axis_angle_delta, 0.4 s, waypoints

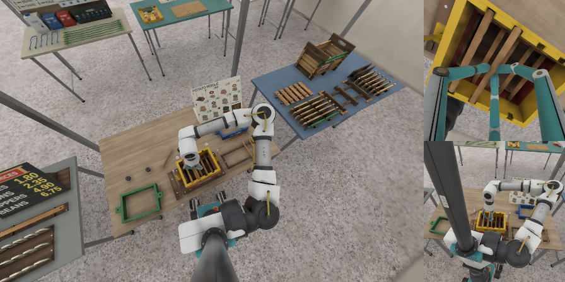R 361 20 176, 0 1 -100, 21 -98 0, 11, tips 0 -16 200, 8 6 200, -8 5 199. Base. Camera 96 -21 1053, 42 -11 -90, -26 -97 0

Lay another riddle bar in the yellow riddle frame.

position: 0.0 0.0 -0.5; gripper: 0.0; thumb: 0.0 0.5 -0.2; index: -0.1 -0.4 -0.1; middle: 0.1 -0.4 -0.1
base: 0.0 0.0 0.0
